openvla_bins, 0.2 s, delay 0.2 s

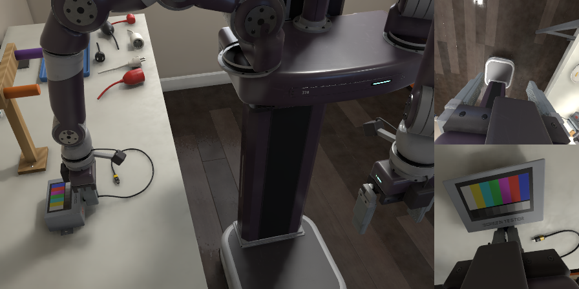R -306 130 983, 0 75 67, -23 -65 73, 10. L 289 124 680, 0 75 67, -97 15 -17, 94. Camera 776, 0 -75 -66

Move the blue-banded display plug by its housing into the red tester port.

132 127 129 128 128 128 1 128 128 128 128 128 128 255
